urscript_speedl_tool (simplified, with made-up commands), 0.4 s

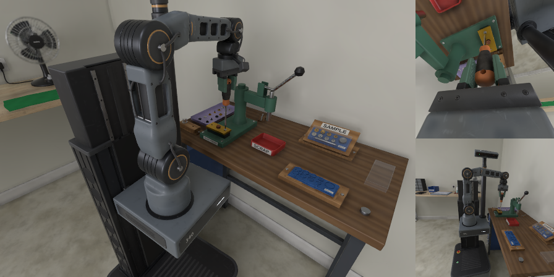R 66 269 783, 0 100 0, -80 0 -60, 31. Base. Camera 1345, -1 53 85, 100 1 0

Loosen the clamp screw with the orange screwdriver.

speedl(in_tool([0.000, 0.000, 0.017, 0.00, 0.00, -1.32]), a=5)
rq_move(252)
set_base([0.000, 0.000, 0.000])
